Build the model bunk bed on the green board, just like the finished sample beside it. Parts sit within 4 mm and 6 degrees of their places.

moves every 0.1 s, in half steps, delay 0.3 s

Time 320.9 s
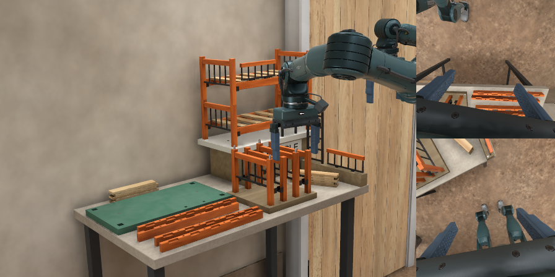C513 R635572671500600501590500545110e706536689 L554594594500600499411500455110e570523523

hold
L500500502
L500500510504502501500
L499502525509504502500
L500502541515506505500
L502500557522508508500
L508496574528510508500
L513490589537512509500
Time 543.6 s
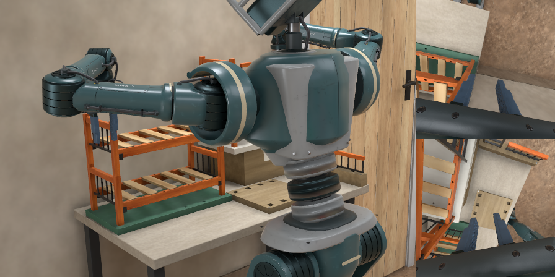C513 R569572722501600501588499453030e625531676 L428583608500600500421500438040e424539534

R582526558502528500500
R582530558502528500500
R582532558502528500500
R580534557502528500500
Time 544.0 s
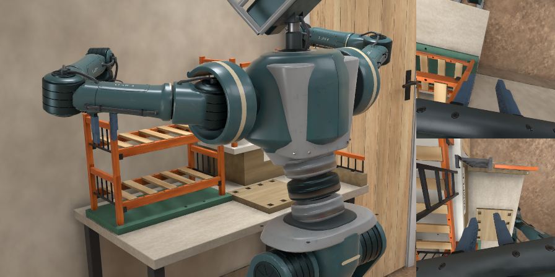C513 R587578735501600501576500435030e630535674 L428583608500600500421500438040e424539534

R563532548502522500500
R544526534502516498500
R522514516
R505504505
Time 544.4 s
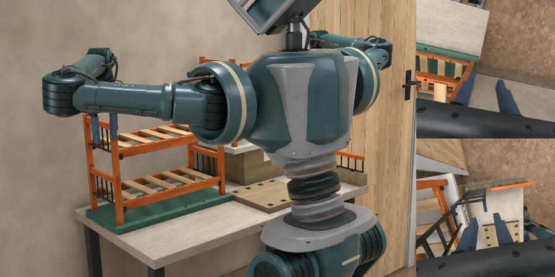C513 R603585746502600501563500422030e629537675 L428583608500600500421500438040e424539534

R500500500500500500500
hold
R498504500
R498516500
R498528500
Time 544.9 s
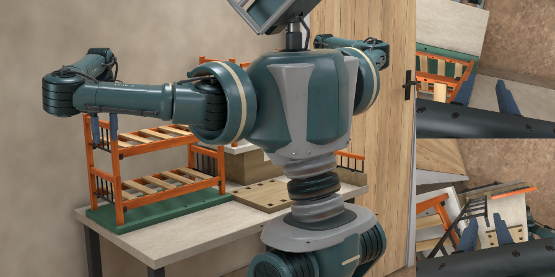C513 R605586747502600501561500421030e628538676 L428583608500600500421500438040e424539534

R500534500
R500536500
R500534500
R500530500500500502500
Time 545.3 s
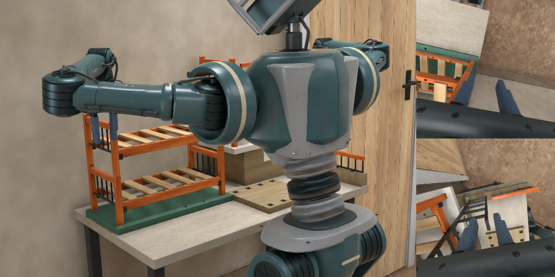C513 R605592747502600501561500421030e628539676 L428583608500600500421500438040e424539534

R500518500
hold
hold
R500500500500500500470
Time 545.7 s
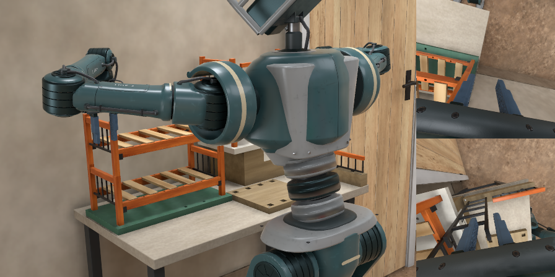C513 R605597747502600501561500421030e629541676 L428583608500600500421500438040e424539534

hold
hold
hold
hold
hold
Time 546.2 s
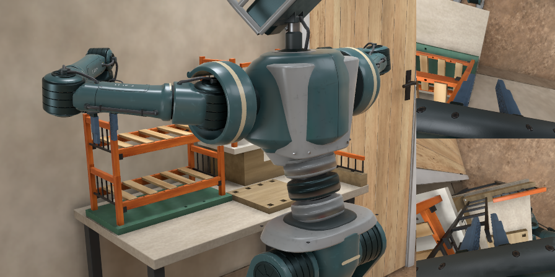C513 R605597747502600501561500421012e629541676 L428583608500600500421500438040e424539534

R500498500
R500484500
R500468500e498484500
R500458500
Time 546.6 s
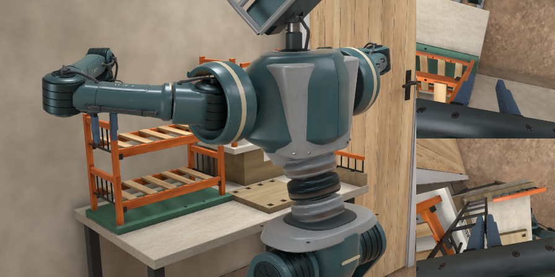C513 R605597747502600501561500421006e629541676 L428583608500600500421500438040e424539534

R500456500
R498458500
R495460495500502500500
R476462474500510500500
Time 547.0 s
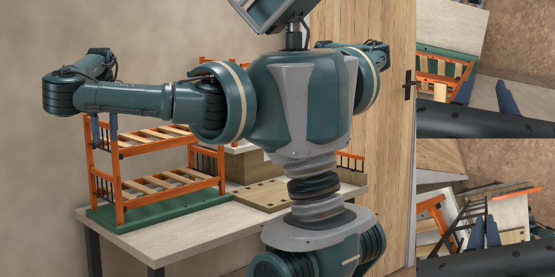C513 R605588747502600501561500421006e628538676 L428583608500600500421500438040e424538534

R453464453500520500500
R437474436500528500500
R429486425500532502500
R425496424498532502500
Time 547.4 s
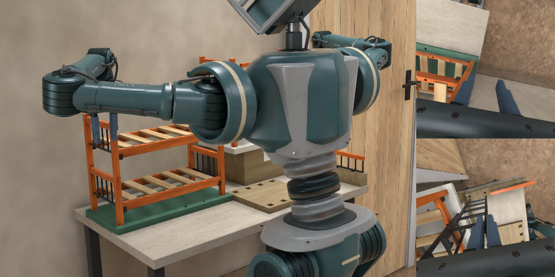C513 R599581742502600502555500416006e631536674 L428583608500600500421500438040e424538534

R421500427498534502500e505494495
R419504427498534500500
R417506428498534500500
R416510430498534502500
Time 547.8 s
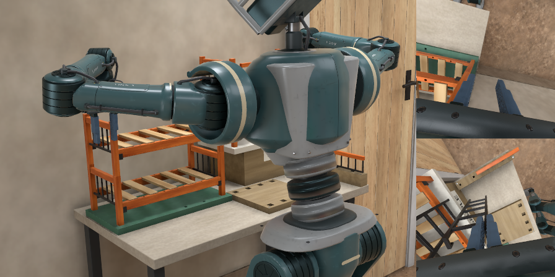C513 R583580726502600502532501405006e634536672 L428583608500600500421500438040e424539534

R416512432500534502500
R416512432500536500500
R418510432500536502500e459480517
R418508432498534502500e454474516
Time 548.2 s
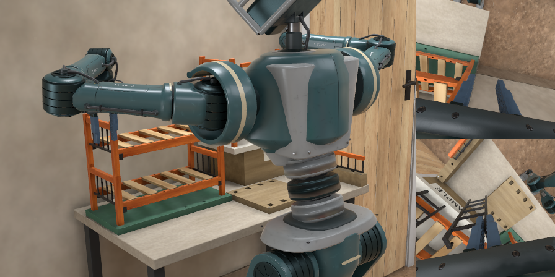C513 R562582709502600502504502400006e630535674 L428583608500600500421500438040e424539534

R418506432498534502500
R418504432500536500500
R420502429500536500500
R420500429500536502500
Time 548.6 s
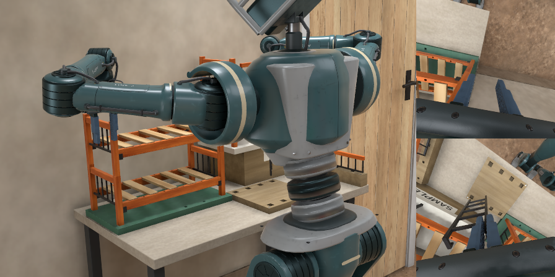C513 R544584693501600501477501403006e619530678 L428583608500600500421500438040e424539534

R420500429500536502500
R418498432500534500500e417472503
R416496434500534500500e409470497
R413498439502532502500e407478493
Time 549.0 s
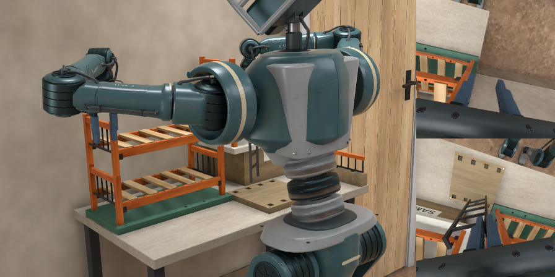C513 R528584680501600501455501411006e603526681 L428583608500600500421500438040e424539534

R410502443500530502500e403486488
R406506452500526502500e402490482
R403508457500524502500
R400514464500520500500
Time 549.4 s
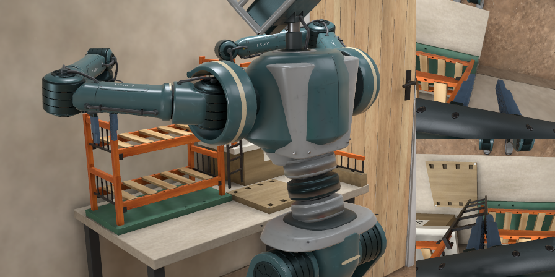C513 R509584666501600501435501424006e582521680 L428583608500600500421500438040e424538534

R402520472500516502500
R422526480500512502500
R448528488500510502500
R476518495
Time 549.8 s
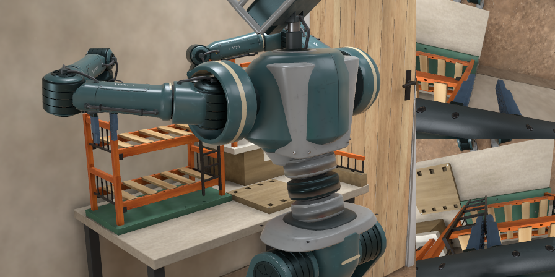C513 R487587658501600501424501435006e560522674 L428583608500600500421500438040e424538534

hold
hold
hold
hold
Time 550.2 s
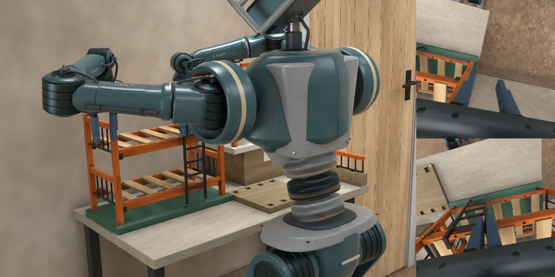C513 R480591656500600501421500439006e553525671 L428583608500600500421500438040e424538534

R494506509
R489514515
R492516510
R499514504
R502520500
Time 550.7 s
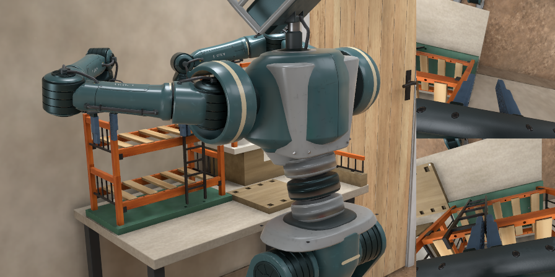C513 R479593657500600501421500439006e552526671 L428583608500600500421500438040e424538534

R500524500
R500516500
hold
hold
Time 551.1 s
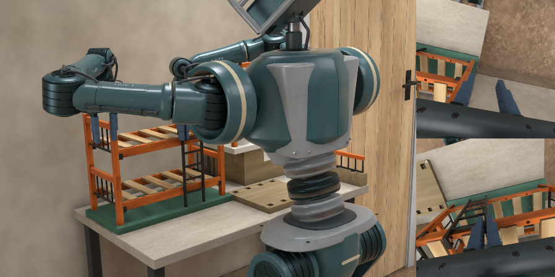C513 R479596658500600501421500439006e552528671 L428583608500600500421500438040e424538534

R500502500500500500518
hold
hold
hold
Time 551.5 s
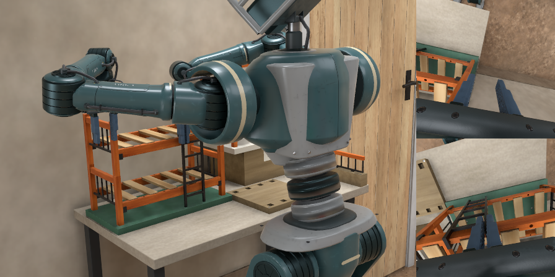C513 R479597658500600501421500439011e551529671 L428583608500600500421500438040e424538534

R500488500
R500464500
R507444505
R523440511
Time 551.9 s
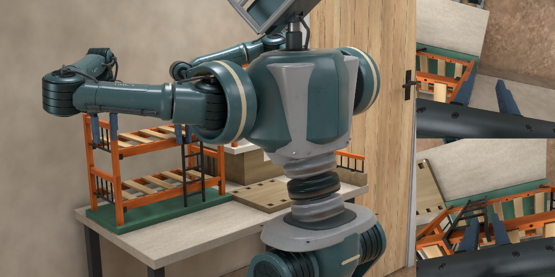C513 R479597658500600501421500439024e551528671 L428583608500600500421500438040e424538534

R545460521500500498512
R571490536
R589512544e587494535
R594520548
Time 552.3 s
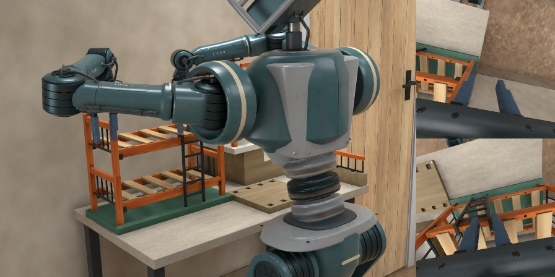C513 R484585660500600501421501439025e558523673 L428583607500600500421500438040e424538534

R594520546
R592522546
R592522546
R592522546
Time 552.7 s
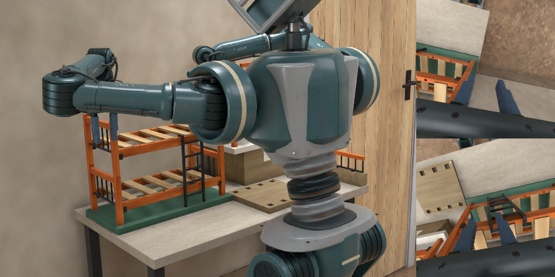C513 R504589670500600501421501439036e578523680 L428583608500600500421500438040e424538534

R592522546
R590522546e589516495
R590524548e586516490
R590522548
